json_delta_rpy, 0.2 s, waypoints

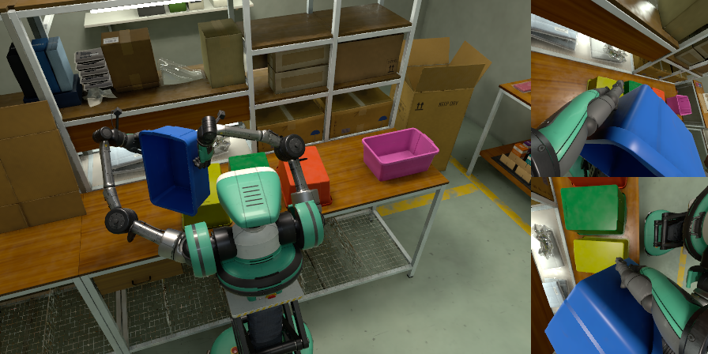R 392 146 473, 68 60 -43, -19 -42 -89, 0, tips 59 98 79, 23 71 99, 5 79 100, -13 69 94, -31 61 85. L 492 274 462, -32 -88 -34, -82 8 56, 0, tips 60 -97 79, 23 -73 96, 5 -79 102, -13 -70 97, -31 -61 86. Base. Camera -889 216 1401, 73 -21 -65, -29 -96 -3

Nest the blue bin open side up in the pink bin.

{"right": {"position": {"x": 6.3, "y": 4.4, "z": -0.9}, "rotation": {"roll": 1.2, "pitch": -1.4, "yaw": -0.4}, "thumb": {"thumb_x": 1.5, "thumb_y": -0.3, "thumb_z": 0.1}, "index": {"index_x": 0.0, "index_y": 0.8, "index_z": 1.3}, "middle": {"middle_x": 0.0, "middle_y": -3.0, "middle_z": 0.0}, "ring": {"ring_x": -0.1, "ring_y": -1.3, "ring_z": 1.2}, "little": {"little_x": 0.0, "little_y": -0.1, "little_z": -0.1}}, "left": {"position": {"x": -5.1, "y": -7.8, "z": 1.6}, "rotation": {"roll": -0.7, "pitch": 0.3, "yaw": -1.4}, "thumb": {"thumb_x": 1.0, "thumb_y": 0.0, "thumb_z": 0.0}, "index": {"index_x": 0.0, "index_y": 1.5, "index_z": 1.2}, "middle": {"middle_x": 0.1, "middle_y": 2.0, "middle_z": 1.1}, "ring": {"ring_x": 1.0, "ring_y": 1.8, "ring_z": 0.3}, "little": {"little_x": 0.0, "little_y": 0.1, "little_z": -0.1}}, "base": {"forward": 0.0, "left": 0.3, "turn_left": 0.0}}
